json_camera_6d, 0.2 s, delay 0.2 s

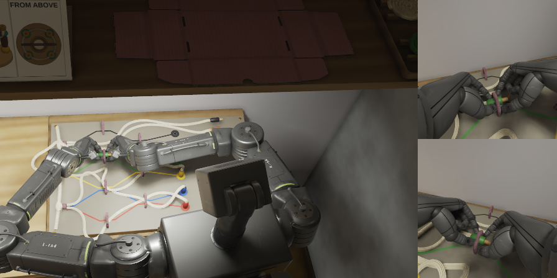R -315 48 1576, -68 46 57, -10 -83 55, 13, tips 12 21 105, 13 58 106, 6 36 61, -8 34 54, -18 33 49. L -341 47 1569, 45 38 81, 24 82 -51, 5, tips 12 -27 104, 14 -51 105, 6 -36 57, -8 -35 50, -18 -34 46. Base. Camera 1385, 14 -55 -82
{"right": {"position": [-0.315, 0.048, 1.576], "rotation": [-0.724, -0.315, -0.613, -0.101, -0.831, 0.546], "gripper": 0.013, "thumb": [0.012, 0.021, 0.105], "index": [0.013, 0.058, 0.106], "middle": [0.006, 0.036, 0.061], "ring": [-0.008, 0.034, 0.054], "little": [-0.018, 0.033, 0.049]}, "left": {"position": [-0.341, 0.047, 1.569], "rotation": [0.861, -0.423, -0.284, 0.236, 0.825, -0.514], "gripper": 0.005, "thumb": [0.012, -0.027, 0.104], "index": [0.014, -0.051, 0.105], "middle": [0.006, -0.036, 0.057], "ring": [-0.008, -0.035, 0.050], "little": [-0.018, -0.034, 0.046]}, "base": [0.000, 0.000, 0.000]}

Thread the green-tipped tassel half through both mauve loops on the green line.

{"right": {"position": [-0.316, 0.047, 1.576], "rotation": [-0.729, -0.313, -0.609, -0.092, -0.836, 0.541], "gripper": 0.000, "thumb": [0.013, 0.031, 0.104], "index": [0.013, 0.050, 0.106], "middle": [0.005, 0.037, 0.063], "ring": [-0.008, 0.034, 0.055], "little": [-0.017, 0.033, 0.050]}, "left": {"position": [-0.340, 0.047, 1.572], "rotation": [0.803, -0.450, -0.391, 0.207, 0.825, -0.526], "gripper": 0.000, "thumb": [0.014, -0.031, 0.103], "index": [0.014, -0.047, 0.104], "middle": [0.006, -0.036, 0.057], "ring": [-0.008, -0.035, 0.050], "little": [-0.018, -0.034, 0.046]}, "base": [0.000, 0.000, 0.000]}
